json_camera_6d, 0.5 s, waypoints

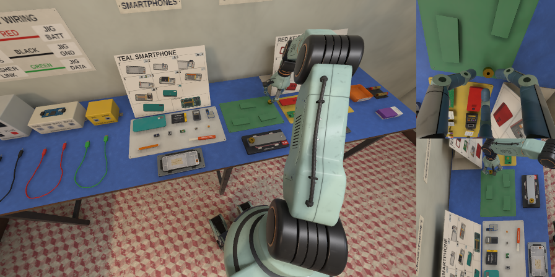R 349 -227 855, 1 49 87, 12 -87 49, 41, tips 0 -28 146, 25 14 146, -25 14 146. Camera 1490, 0 -53 -85
{"arm": {"position": [0.349, -0.227, 0.855], "rotation": [-0.993, -0.097, 0.067, 0.117, -0.867, 0.485], "gripper": 0.041, "thumb": [0.000, -0.028, 0.146], "index": [0.025, 0.014, 0.146], "middle": [-0.025, 0.014, 0.146]}}

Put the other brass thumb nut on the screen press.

{"arm": {"position": [0.355, -0.213, 0.901], "rotation": [-0.998, -0.055, 0.039, 0.068, -0.847, 0.527], "gripper": 0.042, "thumb": [0.000, -0.028, 0.146], "index": [0.025, 0.014, 0.146], "middle": [-0.025, 0.015, 0.146]}}
